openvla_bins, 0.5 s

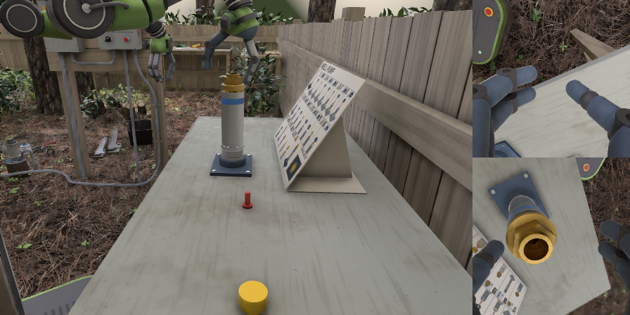R -22 -220 829, -27 86 43, -89 -39 23, 95, tips 0 -57 145, 12 56 147, -12 55 147. L -266 -295 1202, -1 93 37, 57 -30 76, 29, tips 0 24 145, 12 -23 147, -12 -23 146. Base. Camera 365, 1 -93 -37

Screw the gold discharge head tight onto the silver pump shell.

115 127 118 134 102 126 195 128 128 128 128 128 128 128 128 128 128 128 128 128 128 128 59 128 128 128 128 128 128 128 128 128 128 128 128
